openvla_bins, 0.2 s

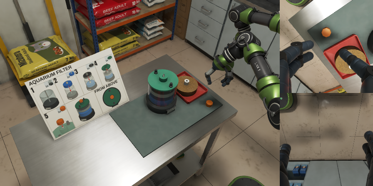R 544 -212 1315, 0 67 74, -65 -56 51, 126, tips 0 -75 146, 12 74 147, -12 74 147. L 363 -52 1112, -1 68 74, -100 -3 2, 45, tips 0 32 146, 12 -31 147, -12 -30 147. Base. Camera 966, 0 -67 -74

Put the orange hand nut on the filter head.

128 128 128 128 128 128 255 128 128 128 128 128 128 128 128 128 127 153 156 128 128 128 91 128 128 128 128 128 128 128 128 128 128 128 128
